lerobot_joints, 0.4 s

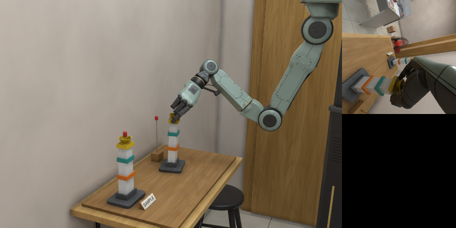R joints -30 16 116 40 -97 -90, 478 387 245, 49 35 -80, -58 81 -1, 32, tips 19 21 148, 19 90 150, 8 54 76, -14 51 68. Torso joints 687. Camera -685 1492 702, 71 -65 -27, -68 -74 1
{"j1.pos": -30.4, "j2.pos": 16.1, "j3.pos": 115.9, "j4.pos": 40.0, "j5.pos": -96.6, "j6.pos": -90.3, "grip.pos": 28, "thumb_x.pos": 19.0, "thumb_y.pos": 21.0, "thumb_z.pos": 148.5, "index_x.pos": 19.1, "index_y.pos": 90.3, "index_z.pos": 150.0, "middle_x.pos": 8.1, "middle_y.pos": 53.7, "middle_z.pos": 76.3, "ring_x.pos": -13.6, "ring_y.pos": 51.4, "ring_z.pos": 67.7, "t1.pos": 687.2}

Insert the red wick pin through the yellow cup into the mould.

{"j1.pos": -30.2, "j2.pos": 16.3, "j3.pos": 120.7, "j4.pos": 40.6, "j5.pos": -100.6, "j6.pos": -87.0, "grip.pos": 36, "thumb_x.pos": 19.0, "thumb_y.pos": 15.0, "thumb_z.pos": 148.5, "index_x.pos": 19.1, "index_y.pos": 97.3, "index_z.pos": 150.0, "middle_x.pos": 8.1, "middle_y.pos": 53.4, "middle_z.pos": 85.0, "ring_x.pos": -13.5, "ring_y.pos": 49.8, "ring_z.pos": 75.2, "t1.pos": 687.3}
